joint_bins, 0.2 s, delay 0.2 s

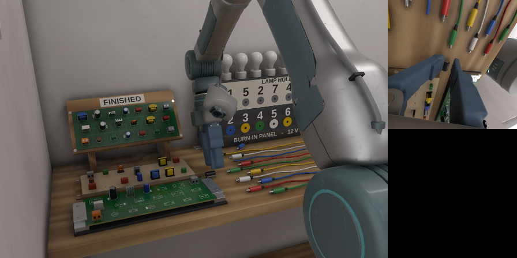R joints 22 37 93 -1 68 -92, 506 -193 36, -30 11 -95, -89 31 32, 19. Torso joints 41. Base. Camera -98 347 398, 75 -58 -32, -62 -78 -3

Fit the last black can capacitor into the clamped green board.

128 130 126 128 128 127 53 128 128 128 128
